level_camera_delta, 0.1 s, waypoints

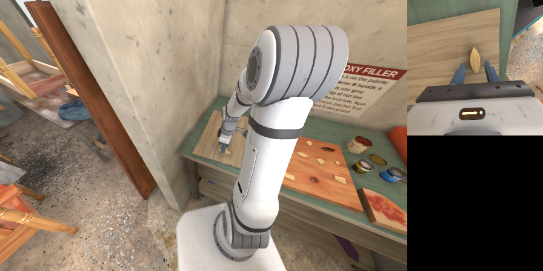R 113 573 451, -1 100 -1, -40 -1 -92, 44. Base. Camera 627, 0 73 68, 100 0 0

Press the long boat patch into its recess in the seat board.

R500514500 B500500500
